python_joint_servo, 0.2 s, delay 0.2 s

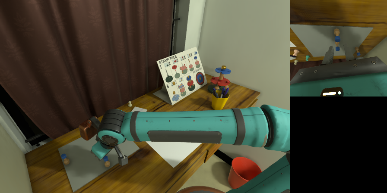R joints -26 -21 121 -12 57 28, 498 170 94, 44 2 -90, -5 100 0, 32. Camera 119 359 617, 52 -64 -56, -79 -61 -4
arm.servo_j([-0.456, -0.372, 2.107, -0.214, 0.988, 0.482])
arm.gripper.move(0.032)

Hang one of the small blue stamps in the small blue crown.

arm.servo_j([-0.453, -0.369, 2.108, -0.209, 0.981, 0.476])
